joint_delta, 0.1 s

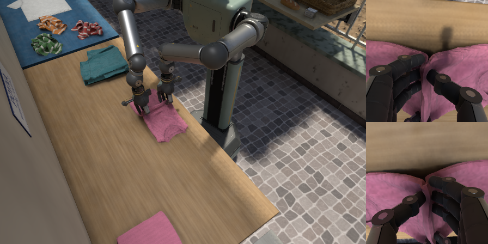R joints 105 6 -126 81 -57 25 -89, 556 -36 911, -8 2 -100, -26 -97 0, 4, tips 0 -10 144, 23 12 147, 0 12 146, -23 12 146. L joints 100 10 -112 111 -68 -2 85, 431 -3 910, 8 -2 -100, 26 96 0, 3, tips 0 8 143, 23 -12 147, 0 -13 146, -23 -12 147. Torso joints 760. Base. Camera 1088 705 1898, -47 -43 -77, -66 75 -1

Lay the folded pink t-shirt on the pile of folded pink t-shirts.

R523505509510486517502496t500514493i500500500m500485493r500500500 L530504511514494529512497t500488495i500501500m500517492r500501499 T496 B500500500
